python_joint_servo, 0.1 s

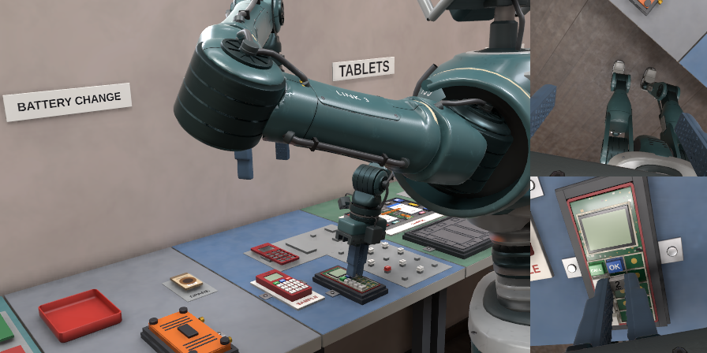R joints 63 61 -101 128 -128 64 -78, 323 -201 867, 13 11 -99, -43 -89 -15, 13. L joints 117 55 -86 123 118 -103 72, 328 202 1211, -1 0 -100, 0 -100 0, 110. Torso joints 478. Base. Camera -46 920 1401, 45 -86 -26, -89 -45 -4
right.servo_j([1.105, 1.058, -1.763, 2.226, -2.242, 1.123, -1.365])
right.gripper.move(0.013)
left.servo_j([2.046, 0.966, -1.499, 2.151, 2.067, -1.794, 1.252])
left.gripper.move(0.110)
torso.move(0.478)
base.move(0.000, 0.000, 0.000)

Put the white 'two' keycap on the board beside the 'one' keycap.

right.servo_j([1.098, 1.055, -1.763, 2.218, -2.249, 1.110, -1.365])
right.gripper.move(0.010)
